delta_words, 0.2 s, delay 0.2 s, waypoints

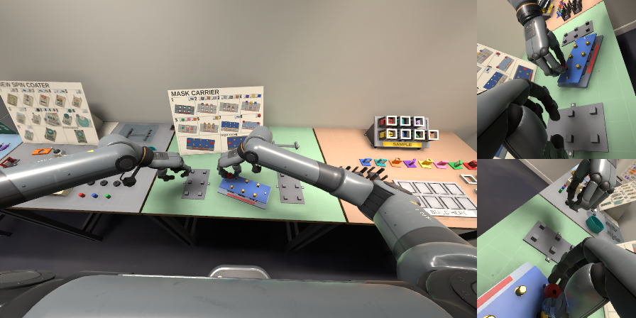R -36 552 357, 0 100 0, -99 0 11, 19, tips 17 27 123, 25 62 124, 6 62 124, -13 42 57. L -228 513 322, 0 100 0, -89 0 -46, 9, tips 17 -28 108, 26 -64 109, 6 -43 75, -13 -40 66. Base. Camera 618, 0 78 62, 100 0 0

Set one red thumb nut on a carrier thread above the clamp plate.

R left 16 down 10 near 3 tipaway 0 close 15t501506499i500497500m500498499r500499501 L right 0 open 1t500499499i500500501m500500499r500500500 B500500500
